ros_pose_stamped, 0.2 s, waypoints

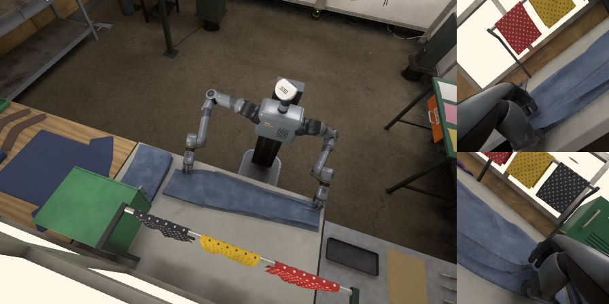R 493 -488 858, 40 6 -91, 90 14 40, 37, tips 17 20 123, 26 73 124, 6 74 124, -15 73 121. L 453 381 851, 42 -2 -91, -91 -1 -42, 37, tips 17 -21 124, 26 -73 125, 6 -74 124, -15 -73 121. Base. Camera 1103 -88 2290, -50 -12 -86, -30 95 5
right_pose: {position: {x: 0.4929, y: -0.4880, z: 0.8582}, orientation: {x: 0.636, y: 0.743, z: 0.157, w: 0.134}}
right_gripper: {position: 0.0367}
right_thumb: {thumb_x: 0.0169, thumb_y: 0.0203, thumb_z: 0.1234}
right_index: {index_x: 0.0259, index_y: 0.0734, index_z: 0.1244}
right_middle: {middle_x: 0.0056, middle_y: 0.0737, middle_z: 0.1245}
right_ring: {ring_x: -0.0149, ring_y: 0.0732, ring_z: 0.1213}
left_pose: {position: {x: 0.4526, y: 0.3812, z: 0.8508}, orientation: {x: -0.693, y: 0.687, z: -0.159, w: 0.147}}
left_gripper: {position: 0.0365}
left_thumb: {thumb_x: 0.0168, thumb_y: -0.0206, thumb_z: 0.1236}
left_index: {index_x: 0.0259, index_y: -0.0735, index_z: 0.1248}
left_middle: {middle_x: 0.0056, middle_y: -0.0737, middle_z: 0.1244}
left_ring: {ring_x: -0.0149, ring_y: -0.0733, ring_z: 0.1211}
base: {forward: 0.0000, left: 0.0000, turn_left: 0.000}

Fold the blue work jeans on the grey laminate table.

right_pose: {position: {x: 0.4828, y: -0.4865, z: 0.8589}, orientation: {x: 0.641, y: 0.743, z: 0.145, w: 0.127}}
right_gripper: {position: 0.0370}
right_thumb: {thumb_x: 0.0168, thumb_y: 0.0205, thumb_z: 0.1234}
right_index: {index_x: 0.0261, index_y: 0.0738, index_z: 0.1244}
right_middle: {middle_x: 0.0056, middle_y: 0.0744, middle_z: 0.1243}
right_ring: {ring_x: -0.0154, ring_y: 0.0733, ring_z: 0.1213}
left_pose: {position: {x: 0.4459, y: 0.3816, z: 0.8516}, orientation: {x: -0.695, y: 0.689, z: -0.150, w: 0.140}}
left_gripper: {position: 0.0364}
left_thumb: {thumb_x: 0.0169, thumb_y: -0.0206, thumb_z: 0.1236}
left_index: {index_x: 0.0261, index_y: -0.0738, index_z: 0.1248}
left_middle: {middle_x: 0.0056, middle_y: -0.0735, middle_z: 0.1242}
left_ring: {ring_x: -0.0154, ring_y: -0.0733, ring_z: 0.1211}
base: {forward: 0.0001, left: 0.0000, turn_left: 0.000}
